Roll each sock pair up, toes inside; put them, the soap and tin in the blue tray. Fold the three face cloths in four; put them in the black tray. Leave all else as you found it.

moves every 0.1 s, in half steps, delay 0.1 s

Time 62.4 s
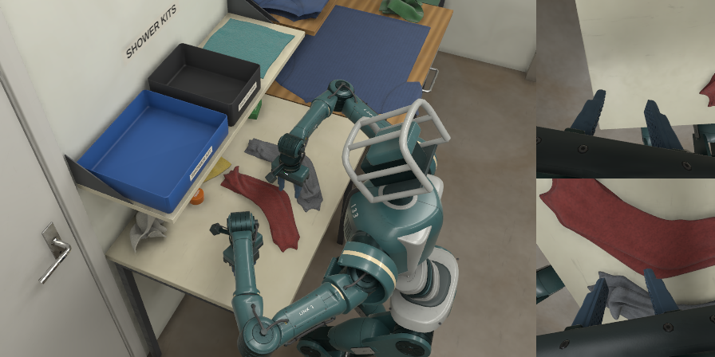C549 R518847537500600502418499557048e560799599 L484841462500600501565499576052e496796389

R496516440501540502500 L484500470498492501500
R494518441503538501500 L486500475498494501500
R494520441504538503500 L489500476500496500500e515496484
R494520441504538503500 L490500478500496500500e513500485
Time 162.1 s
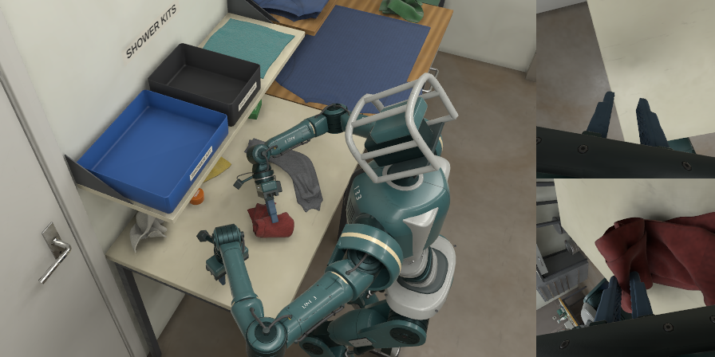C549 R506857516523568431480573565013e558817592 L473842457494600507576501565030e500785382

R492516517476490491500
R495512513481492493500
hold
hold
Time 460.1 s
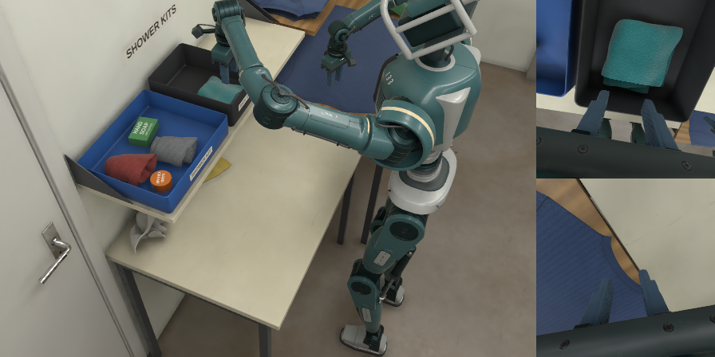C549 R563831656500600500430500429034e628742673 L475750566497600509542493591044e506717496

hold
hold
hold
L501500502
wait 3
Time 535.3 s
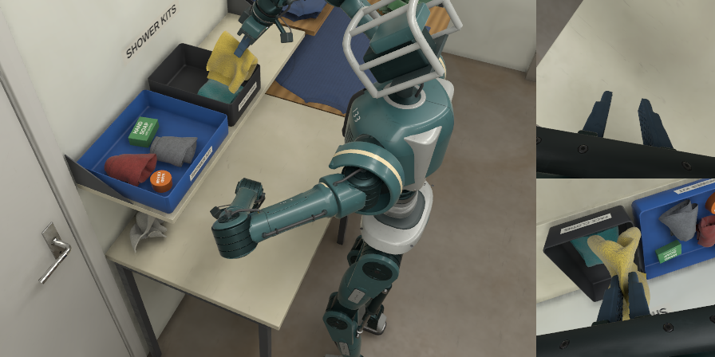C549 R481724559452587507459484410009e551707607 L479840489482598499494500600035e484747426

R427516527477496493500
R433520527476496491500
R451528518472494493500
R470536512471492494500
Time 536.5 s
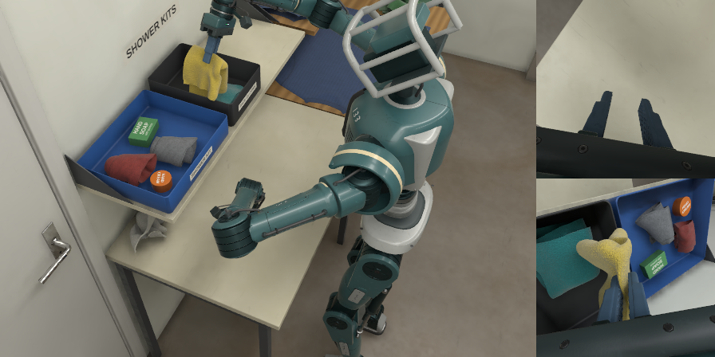C549 R460739568467586461463450422009e543726608 L479840489482598499494500600035e484747426

hold
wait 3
R502504499494498501500
R502510499487496501500
R500518500484496503500
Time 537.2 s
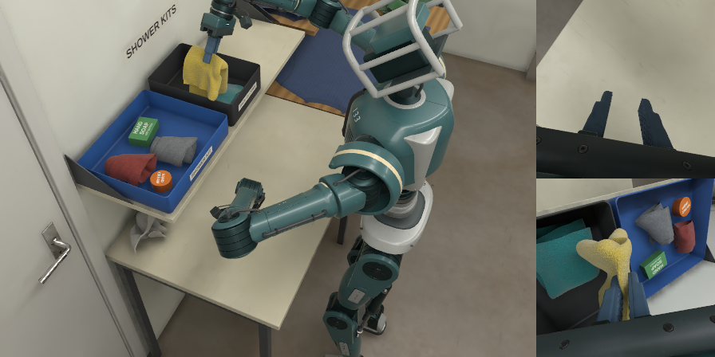C549 R460739567467586461464450422009e543726608 L479840489482598499494500600035e484747426

R500524500479496503500
R501526497477494502500
R502526499477494502500
R503524501481494502500
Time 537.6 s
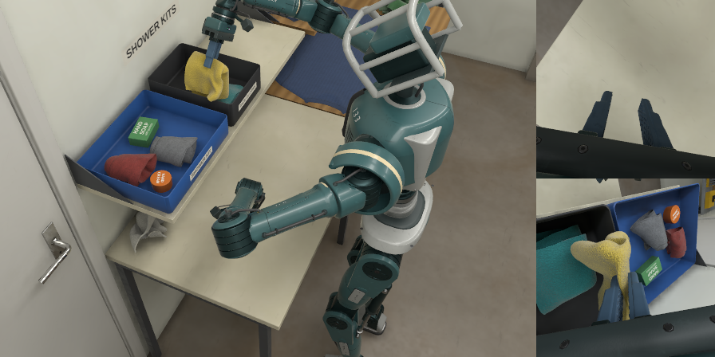C549 R461744567467578447467438429009e545733612 L479840489482598499494500600035e484747426

R504526503487494500500
R503526505490496498500
R503526507493496499500
R506522513496496500500
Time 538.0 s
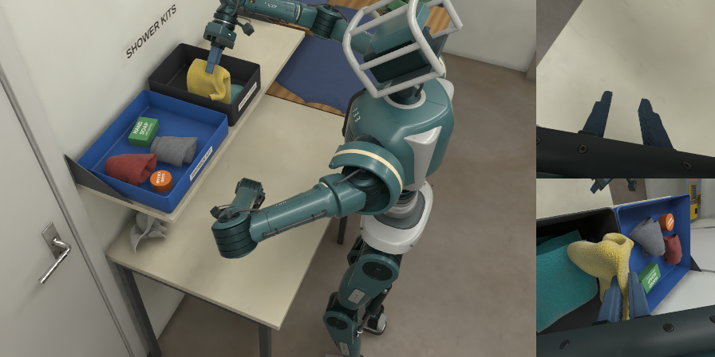C549 R461750568469572438470431435009e546740614 L479840489482598499494500600035e484747426

R509522515497498499500
R509520520499498498500
R509520520
R509520520
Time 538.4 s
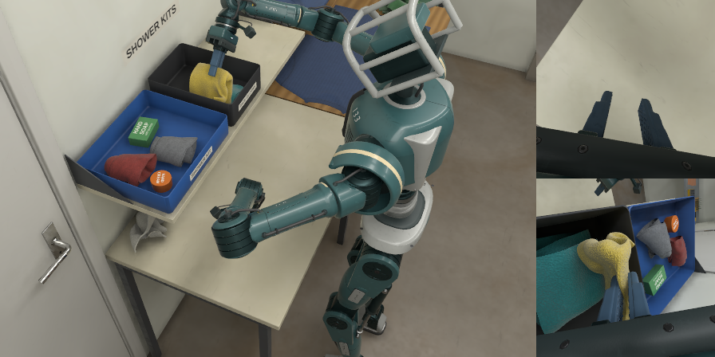C549 R463754571471571436471430435009e548743616 L479840489482598499494500600035e484747426

R508518518499500498500
R508514516501500497500
R505512511
R503506505
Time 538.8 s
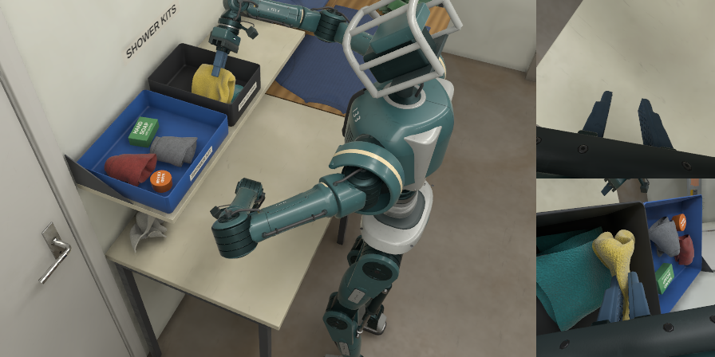C549 R465758575472572436470430435009e550745618 L479840489482598499494500600035e484747426

R501502502
hold
hold
R501500502
R503504505502500499500
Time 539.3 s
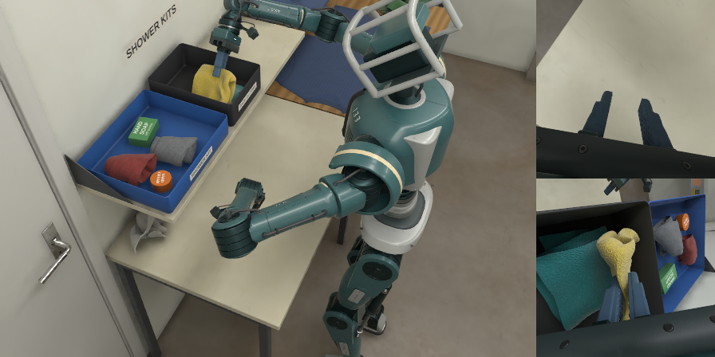C549 R465759576473572436470431435009e550746618 L479840489482598499494500600035e484747426

R504506509
R505506511504500498500
R505506511
R505506511504500498500
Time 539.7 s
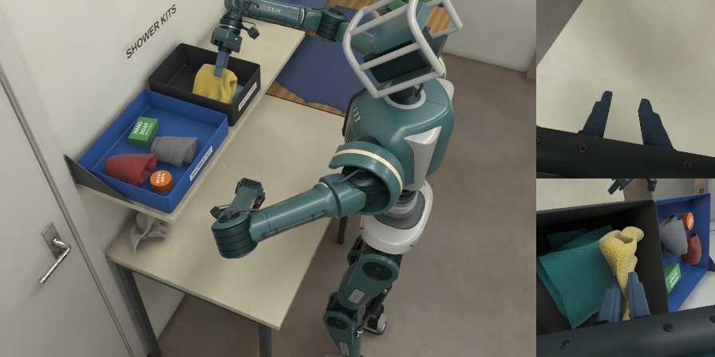C549 R466760577473573437469432433009e551746619 L479840489482598499494500600035e484747426

R505508511
R504506509504500498500
R504508509504500498500
R504506509504500498500
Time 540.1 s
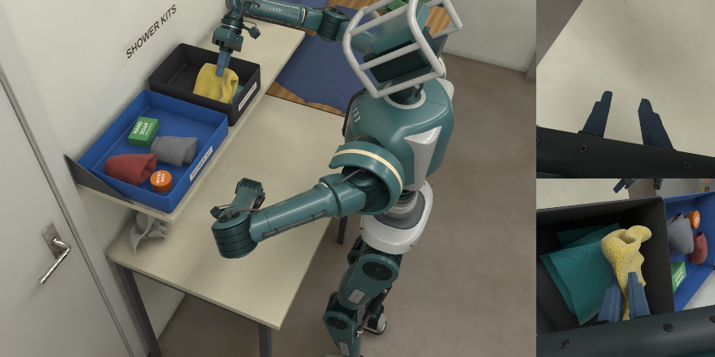C549 R467762580474575439468434432009e552746620 L479840489482598499494500600035e484747426

R504508509504500498500
R505508511506500499500
R505508511508500498500
R503508512507500497500
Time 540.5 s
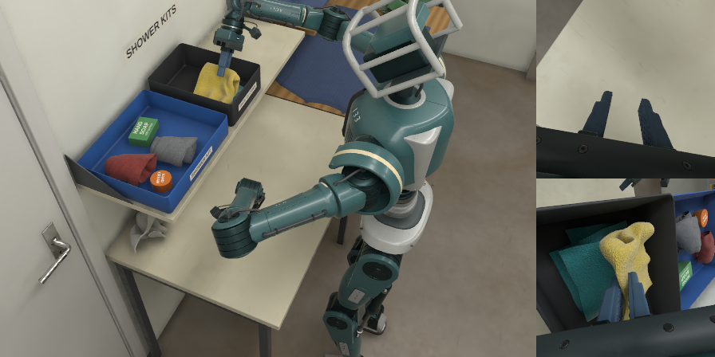C549 R468763582475578442468437429009e552745620 L479840489482598499494500600035e484747426

R502508510505500497500
R504508509505500497500
R504508509508500498500
R504508509508502498500
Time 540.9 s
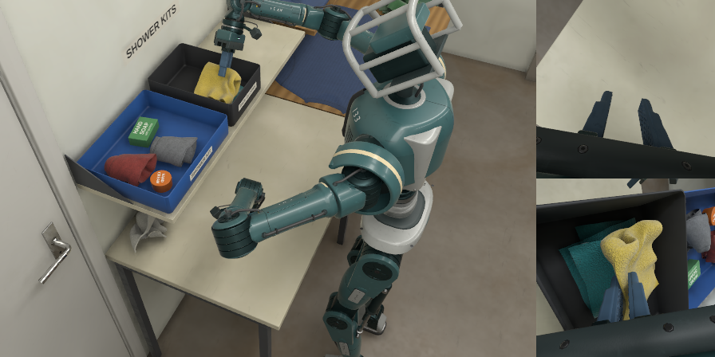C549 R469765584476580445467440427009e553745621 L479840489482598499494500600035e484747426

R504510509507502497500
R505510511507500497500
R503506507
hold
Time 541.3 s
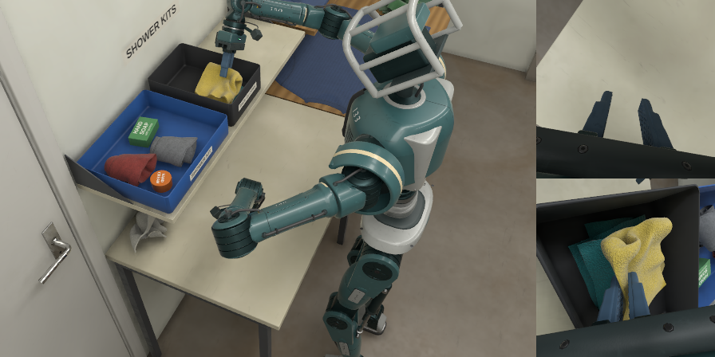C549 R470767586477583450465445424009e553744621 L479840489482598499494500600035e484747426

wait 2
R499500498500500500531
R497500495
R497500493
R497500493
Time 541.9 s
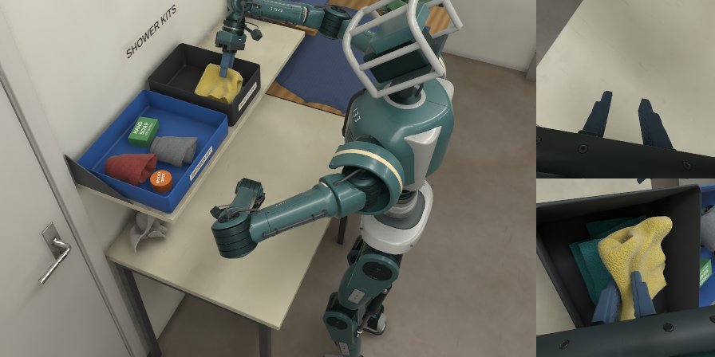C549 R470767586477584450466445424021e553744621 L479840489482598499494500600035e484747426

hold
hold
hold
R503494505504500498500
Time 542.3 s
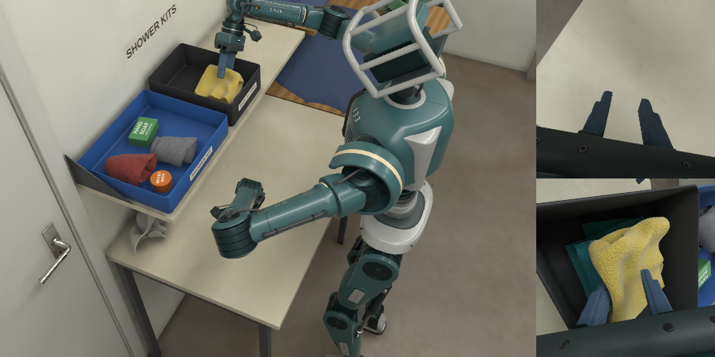C549 R469767585477584450466445424040e552744620 L479840489482598499494500600035e484747426

R505488511505502497500
R507480515509502496500
R511478519511500495500
R511474515515500495500
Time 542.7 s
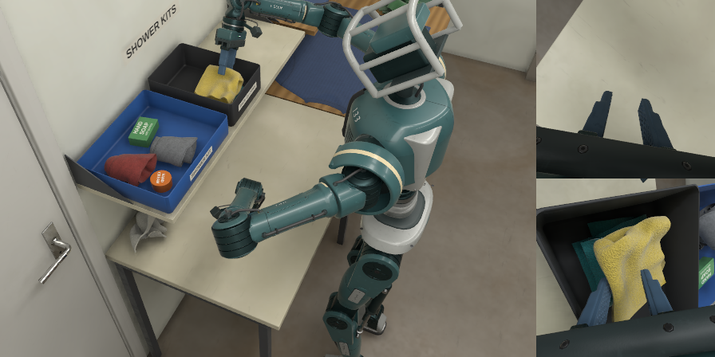C549 R470765587478586453464449422040e552742620 L479840489482598499494500600035e484747426

R511472508517502494500
R509468500519502493500
R508470498519500493500
R506470495519500493500
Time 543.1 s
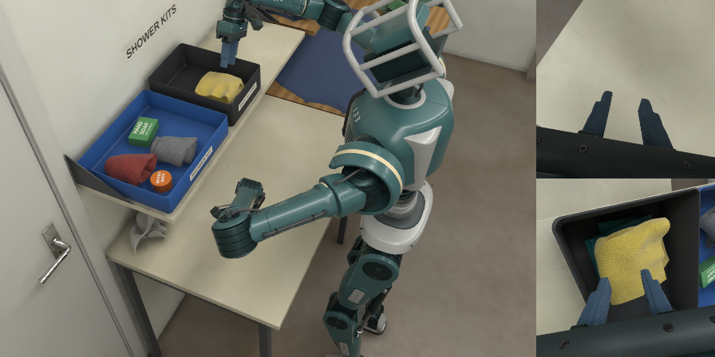C549 R472758589482592466461462416040e551736619 L479840489482598499494500600035e484747426

R506472495521502493500
R506476495517500494500
R505482497512500497500
R502492499
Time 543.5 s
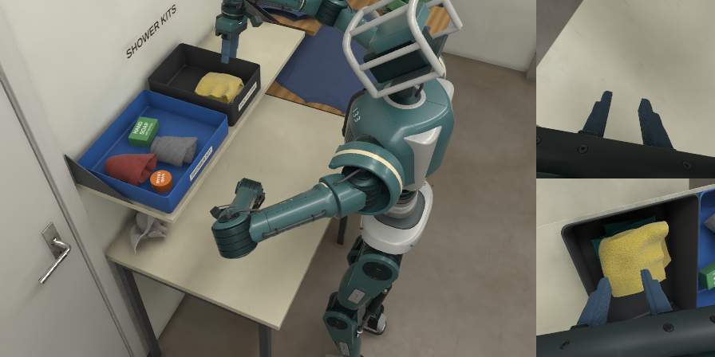C549 R474752588486596477459474413040e549729615 L479840489482598499494500600035e484747426

hold
hold
R506498493504500498500e502488499
R512494483508500498500
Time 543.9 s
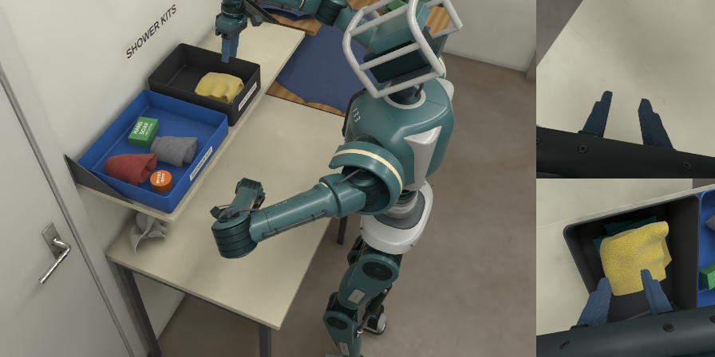C549 R474751587487597480459476412040e548728615 L479840489482598499494500600035e484747426

R518490472513500499500
R523490463516500497500
R523488460517500494500e494470483
R523488460515500495500e499462483
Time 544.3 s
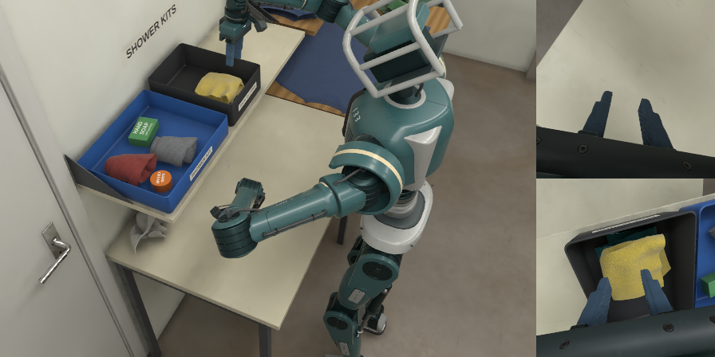C549 R478749581489599490459486410040e549724614 L479840489482598499494500600035e484747426

R520490467514500496500e502466486
R516494477510500498500e501472488
R508496489e499486494
hold
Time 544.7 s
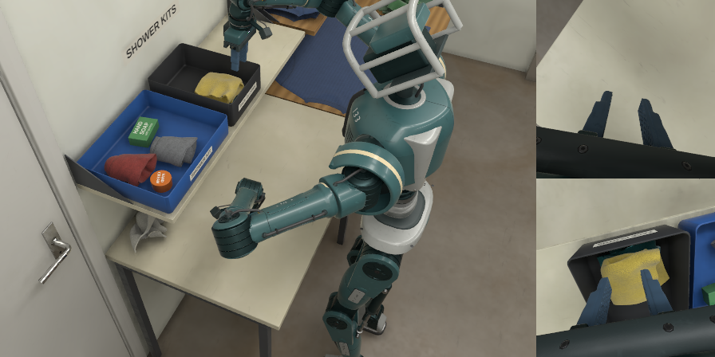C549 R481747575491600498458495409040e549717611 L479840489482598499494500600035e484747426

hold
hold
R517502494502504499500 L500488496501502502500
R539504489502508499500 L498476492501504502500
R562504482504512498500e535478523 L497460488500506504500
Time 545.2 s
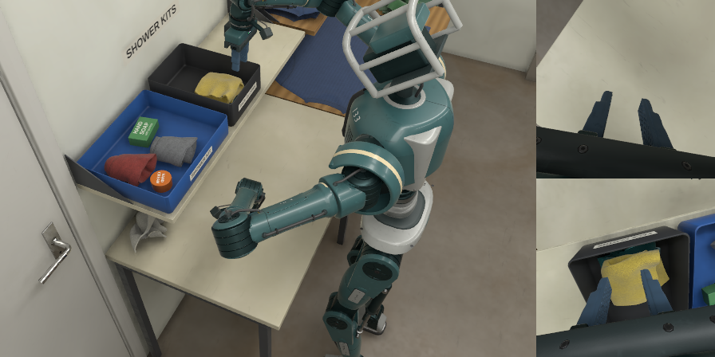C549 R482747575491600499458495409040e549717611 L479840489482598499494500600035e484747425

R577506480505516497500e542472524 L498450486499508507500
R583510479505520497500e540482525 L498446481502508508500e523484459
R584518481504522498500e537494527 L495448480502508508500e527494454
R575534491504522498500 L493450481500508509500e525492460
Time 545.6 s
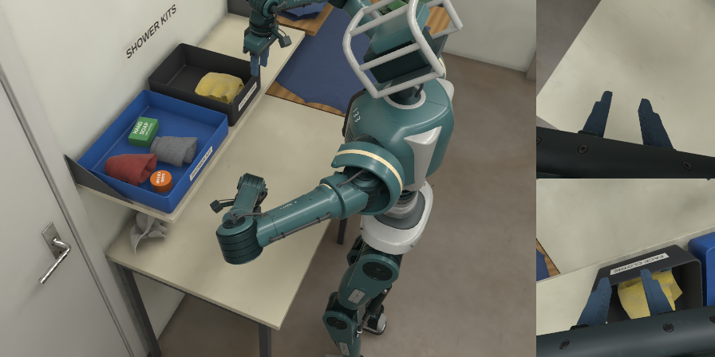C549 R498749570492600503447499415040e557713616 L479830486477597500500500600035e488743418

R569552501501524497500 L495454480500506509500e525492464
R561564507499524498500 L495458480500506509500
R555566510500524500500 L493460481500506509500
R552568511502524499500 L493460481500506509500
